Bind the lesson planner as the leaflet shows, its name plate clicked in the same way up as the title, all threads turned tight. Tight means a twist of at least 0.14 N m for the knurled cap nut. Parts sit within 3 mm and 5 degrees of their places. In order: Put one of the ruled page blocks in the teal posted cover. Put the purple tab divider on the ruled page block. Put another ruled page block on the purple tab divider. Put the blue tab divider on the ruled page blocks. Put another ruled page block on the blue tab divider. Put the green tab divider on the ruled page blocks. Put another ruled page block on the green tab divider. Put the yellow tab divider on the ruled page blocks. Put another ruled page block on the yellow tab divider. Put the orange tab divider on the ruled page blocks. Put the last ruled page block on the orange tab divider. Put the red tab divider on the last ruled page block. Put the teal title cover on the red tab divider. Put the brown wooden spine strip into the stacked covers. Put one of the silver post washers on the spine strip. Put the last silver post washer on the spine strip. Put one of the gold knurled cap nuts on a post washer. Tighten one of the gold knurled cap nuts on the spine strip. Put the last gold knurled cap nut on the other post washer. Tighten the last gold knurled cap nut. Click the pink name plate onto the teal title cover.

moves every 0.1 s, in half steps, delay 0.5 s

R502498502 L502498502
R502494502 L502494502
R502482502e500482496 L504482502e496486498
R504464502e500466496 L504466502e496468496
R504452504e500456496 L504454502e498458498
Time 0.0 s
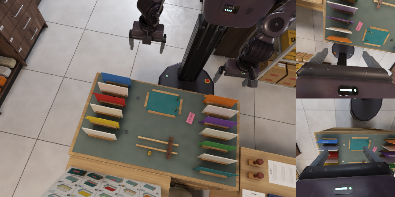C566 R511669383500600500599500489110e496586456 L596677351500600500401500511110e654571396

R504448504e502454496 L504448504e498458500
R502450502e502454496 L502450504e498458500
R502456502e500456494 L502456502e496460498
R502458502e500456494 L502458500e494460498
R502458502e500458494 L502458500e496460498
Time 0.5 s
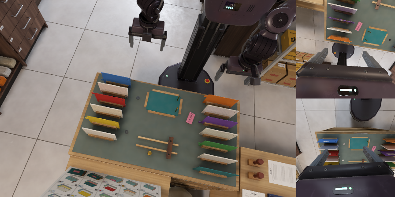C566 R511663383500600500599500489110e496580456 L596670351500600500401500511110e654565397

R504458502e500458496 L502460502e496462496
R504466504e496462494 L504468504e495466492
R504482504e496476494 L504482504e495478492
hold
hold
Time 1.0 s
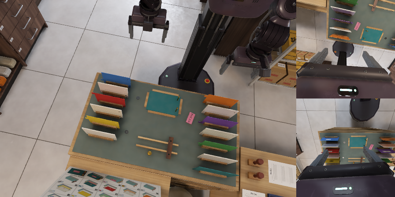C566 R511650383500600500599500489110e497568456 L596658351500600500401500511110e655553397

hold
hold
hold
B501498496
B505493485
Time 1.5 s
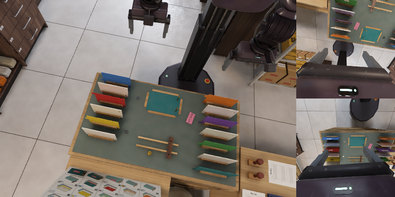C566 R511646383500600500599500489110e496563456 L596654351500600500401500511110e654548396

B509487471
B513481459
B515476448
B518471439
B520468432
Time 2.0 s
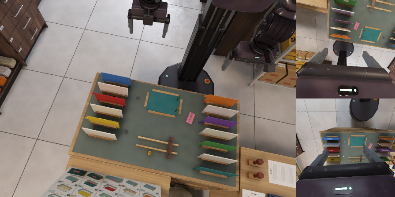C566 R509645385500600500599500487110e495563458 L594653351500600500401500513110e652548395

B521466428
B521466426
B520466427
B520468431
L506498500 B518471437
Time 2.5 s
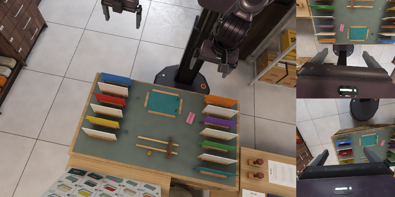C566 R480646401500600500595500467110e482563475 L556654350500600500406500533110e622548381

B516474444
B513479454
B510485466
B506491480
hold
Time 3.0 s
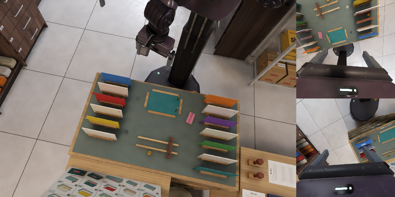C566 R451646428500600500584500445110e472563498 L512653361501600500416500555110e589548375

hold
hold
hold
hold
hold
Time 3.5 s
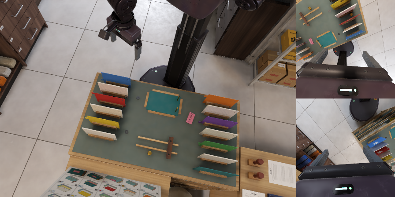C566 R439646446500600500576499434110e469563514 L490653371501600500424501566110e565548374

hold
hold
hold
hold
R507506492494492496500e498500498 L500504506504484502500
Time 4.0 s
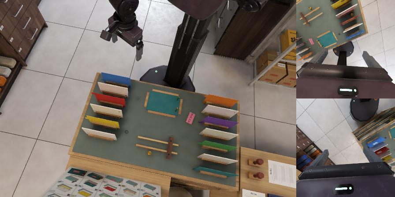C566 R439646445500600500576500435110e469563514 L491653370500600500424500565110e564548374

R509518485487480491500e494510504 L491512515508466503500
R512530475479466484500 L482522527514444503500
R516538465471456480460 L478526533520424503460
R521542459465450480460 L478528535522414502460
R525542458461448481460 L480524531524410500460
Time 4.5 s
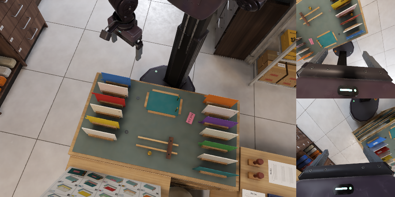C566 R440647445502600498577498437110e469563514 L491654371500600501421499562110e564548373

R527542458459450487500 L482522529526410496500
R529540458455452491500 L484520527526412494460
R529540458452454493460e479552509 L484518523527414492460
R531540460450456494460 L484516521527414488460
R531542460448458498460 L483516517529414484462
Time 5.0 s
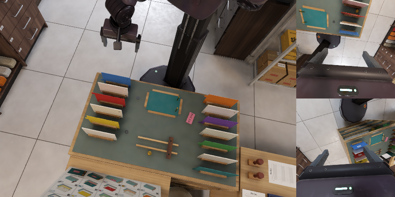C566 R443656436521595479592473472110e464572517 L485660378494599515400493504110e562556362

R531542458446462502472 L483516513531414484500
R533542458445466506500 L487518507531414482500
R539540461443468508500 L490516505532416478500e504552472
R543542461441470512500 L490516501532416476500e504550478
R545542461439474514500 L490516499532418476500
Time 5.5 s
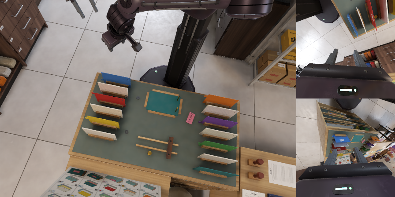C566 R451669423546575452588467534040e457590521 L479666385482593531437513424035e562574345

R547542459439478516500 L492518495532418474500
R551542459440480520500 L493518489534418472500
R555542460440484522500 L495522486534420470500
R559540458438488524500 L497524484534422470500
R565540458438492526500 L501526482534422470500e515548487
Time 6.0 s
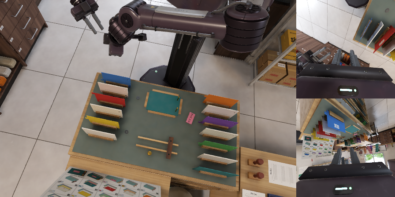C566 R460681411558547434573504568026e453610520 L475671386472587540515545412026e565589337

R569532459440494528500e526588476 L503526480536420468500e515546489
R575518459440498530500e528576476 L506528476536420466500
R579506459440502530500e528566476 L508532474536422466500
R583504460442506532500 L510534473536424466500
R587510460443508534500 L514538469536424466500
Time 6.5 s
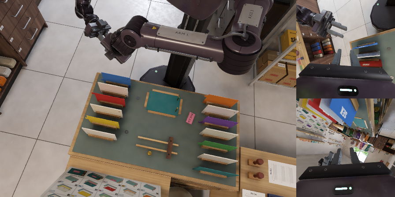C566 R475693400562518424557556559026e457637517 L472678382464583543579551467026e569604332

R591514462443510534500 L516540469534422466500
R593518462445512534500 L520542467535422464500
R595516465447514534500 L524544468537424464500
R592512468452516533500 L526548468534426466500
R588518472456516529500 L522560471526434470500e516534505
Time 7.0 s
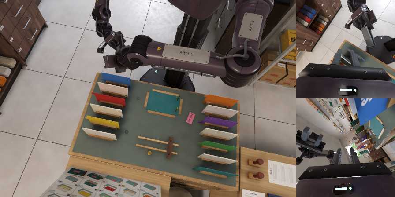C566 R494697389560493420538590521026e463652511 L474686375459580543589524539026e574615330

R580524478460516527500 L514568479516448477500e503532508
R561522484468512522500 L503560490505468488500e495528510
R541516489479508515500 L494544500498488498500
R520508495489506507500 L496524502496498500500
R508502501
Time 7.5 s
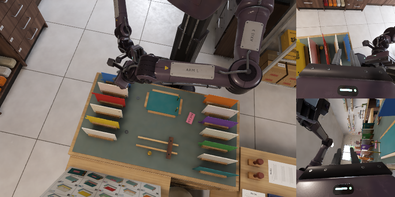C566 R522702378555470422504594466026e476671497 L479701365456582537534476591026e583629330

hold
L502498502
hold
hold
L502498502
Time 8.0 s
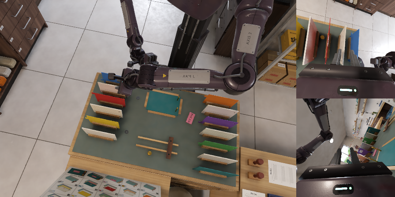C566 R531706375553463424490586451026e481676490 L479711364456584532519474595026e582634332

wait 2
L502502502496500502500
L502510502492500503500
L502522502484500503500
L500528502478498504500
L500532502476498504500
L500532502476500504500
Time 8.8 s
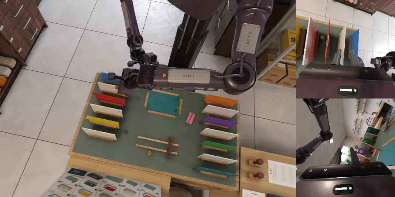C566 R531706375553463424490587451026e481676490 L479711364456584532519474595026e582634332

L500522502482500505500
L502514502488500503500
L502506500
hold
hold
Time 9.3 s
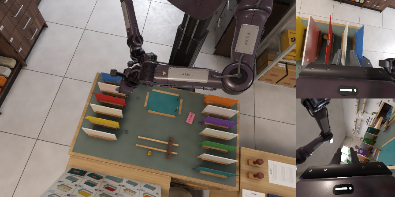C566 R531706375553463424490587451026e481676490 L479719364452586516519492598026e581637333

L502498502500500500474
hold
hold
hold
hold
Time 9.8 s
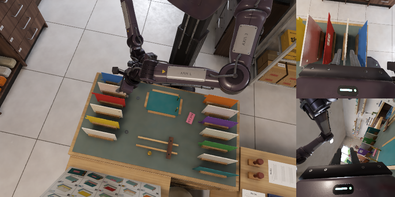C566 R531706375553463424490587451026e481676490 L479722364451587510519500598026e581638334

hold
L502496502
L502480502
L502460502
L506434500e505468486
L512414501e511458483
L520402497e519456481
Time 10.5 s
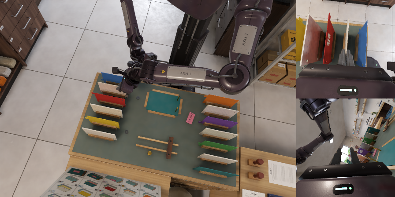C566 R531706375553463424490587451026e481676490 L479722364451587510519500598003e581638334

L533404492502500500500e535456480
L550418479512496503500
L563436466522494506500
L571460455530494508500
L574478449533492508500
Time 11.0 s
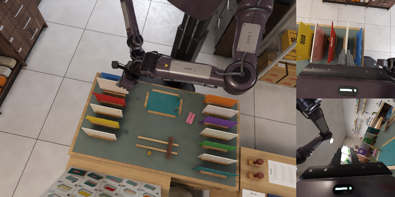C566 R531706375553463424490587451026e481676490 L480708364451587510519500598003e583631331

L571488453535492509500
L569490461535492509500
L568494473535490509500
L565500483535490511500
L563504494535492511500
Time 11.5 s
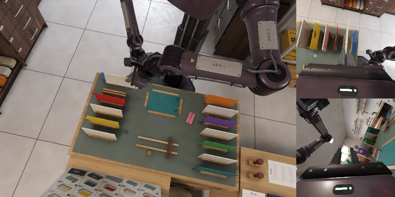C566 R531706375553463424490587451026e481676490 L496688355446581522515484597003e609624328

L560506502535492509500
L559510510535492509500
L559514514535492509500
L557514516535490509500
L557512518535490509500
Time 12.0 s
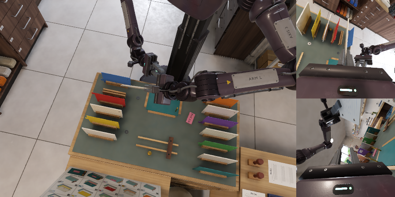C566 R531706375553463424490587451026e481676490 L514687347437565542510453588003e632623335

L557512518533492508500
L555512516531492508500
L541510513526494508500
L525506510518496505500
L512502507
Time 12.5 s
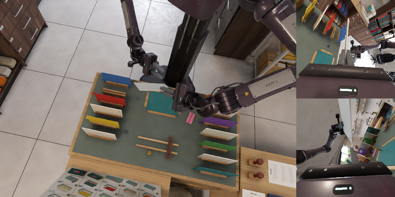C566 R531706375553463424490587451026e481676490 L531690349429543555508427568003e643621342

L504500504502500500500
hold
hold
hold
hold
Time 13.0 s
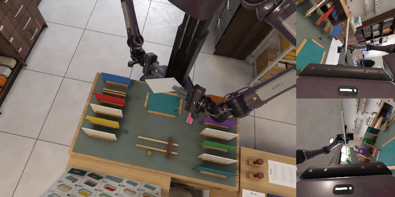C566 R532706375553463424490587451026e481676490 L542693352423525559510413549003e647620345

hold
L498498504
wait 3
R504494494
R511490485
R520484475
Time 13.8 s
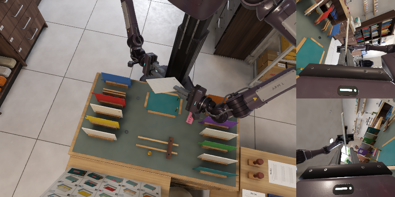C566 R531706375553463424490587451026e481676490 L542693352423525559510413549003e647620345

R522482469
R520482473500498500500
R515488483
R507494492
hold
R500498504
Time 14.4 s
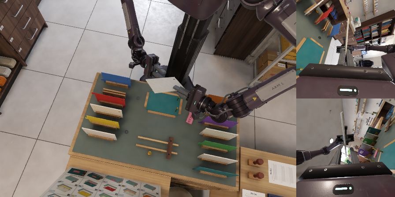C566 R534704372553463424490587451026e482677487 L542693352423525559510413549003e647620345

R500498504500500500474
hold
hold
hold
L500498504
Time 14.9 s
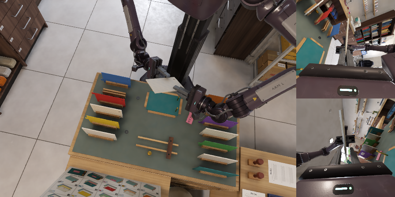C566 R537701367554463424490587451026e483678484 L542693352423525559510413549003e647620345

hold
hold
hold
L500498504500500500523
hold
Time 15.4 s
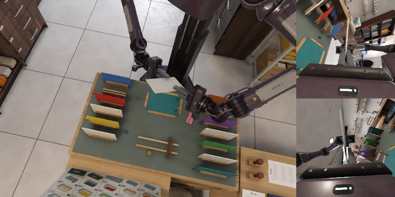C566 R537701367554463424490587451006e483678484 L542693352423525559510413549003e647620345

hold
hold
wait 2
L502498500
L512496495
R500500504 L523492486
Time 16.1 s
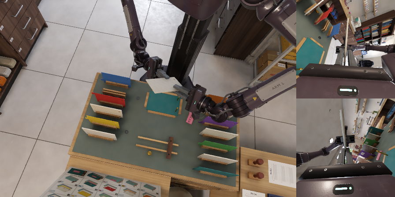C566 R537701367554463424490587451003e483678484 L542693352423525559510413549020e647620345

R493506514502502500500 L538488475496504498500
R490514521504506498500 L546486471490508495500
R499524514510512495500 L533494480482512493500
R512530501517520491500 L516502495477516488500
R519534491521524489500 L510506503475518486500
R521534487523526490500 L510508505475520486500
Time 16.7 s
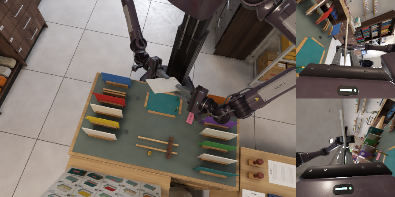C566 R537701367554463424490587451003e483678484 L544693350423525559510413549026e648619346

R523534486523526490500 L510508503475520486500
R523534488523526488500 L508506501475520486500
R523536490523524488500 L508506501475518484500
R523536492523524490500 L508506501475518484500
R521534489523524490500 L510506501475518486500
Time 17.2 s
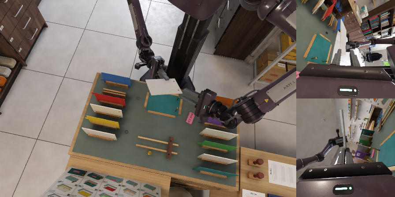C566 R539709368538472412490593466003e494680491 L553692345435543562509423563026e648616345

R521532491521524489500 L510504501477518488500
R516524495515518493500 L506502500483514491500
R510514497510512495500 L504502502488508493500
R504506500
hold
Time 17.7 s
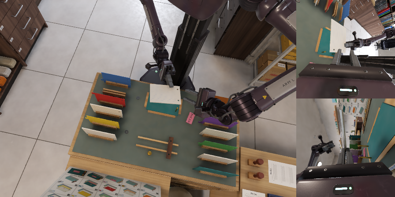C566 R545720364514490401495599489003e513682492 L555695345453566559513438578026e645617343

hold
hold
hold
hold
L500500502
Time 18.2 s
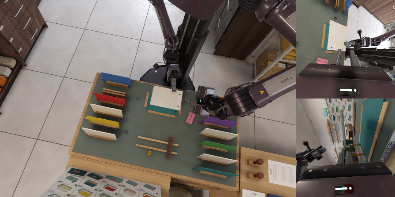C566 R548725362501500400500600500003e521682492 L557695344463575555516447583026e644617342

R500496502
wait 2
R500498504
hold
R502502504
R502508502
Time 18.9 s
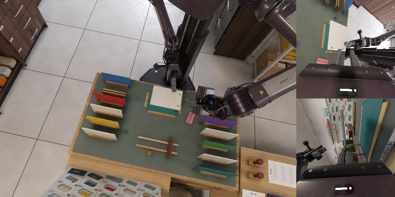C566 R548724362502500400500600500003e521682492 L557696344463575555516447583026e644617342

R502512500
R500514500
R500514502
R500514504
R500512504 L508498501
R500512502 L522500496496500502500
R500510502 L545504485494500502500
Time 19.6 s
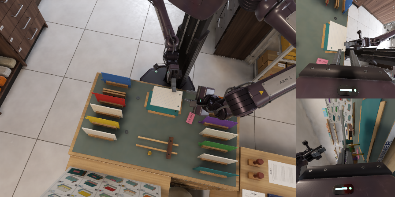C566 R549726362502500400500600500003e522682490 L557696344463575555516447583026e644617342

L570508475492500503500
L586510468488500503500
L593510466488500503500
R500498504 L593510464488500503500
L591510464488500503500e526482530
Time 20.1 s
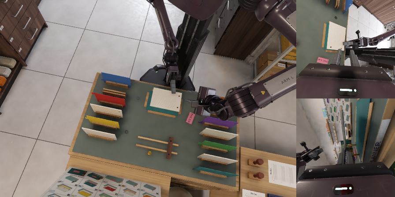C566 R549730362502500400500600500003e522683488 L560696343462575554517449584026e647615344

L591512464488498503500e524486530
L589512466488498505500
L580522472488500503500
L566538479486500503500
L547542485486500503500
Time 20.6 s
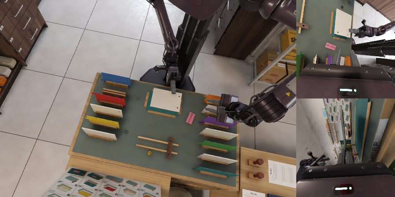C566 R549731362502500400500600500003e522683488 L584699333460579545518458589026e656607354

L529538492488500501500
L512526499
L504512502
L500500502498500500500
hold
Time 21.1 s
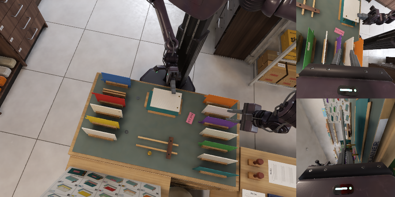C566 R549731362502500400500600500003e522683488 L606706324456582536519470593026e660604358

L500498504
hold
R500502502502500500500 L500502502498500500500
R500508502504500500500 L498506502494500502500
R500516504506500498500 L500514504488500503500
